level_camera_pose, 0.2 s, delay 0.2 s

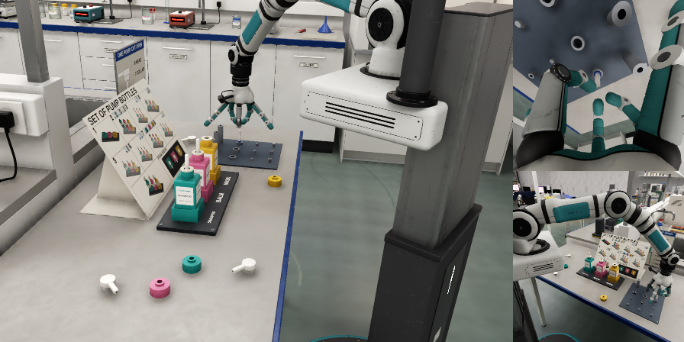R -40 561 1606, 0 100 0, 3 0 100, 22, tips 0 -19 132, 113 -37 129, 11 15 132, -11 15 132, -112 -37 130. Base. Camera 633, 2 42 91, 100 -4 0
R490640651500600500503500600022t500500500i500500500m500500500r500500500l500500500 B500500500

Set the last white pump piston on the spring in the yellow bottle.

R490641651500600500503500600022i499501500
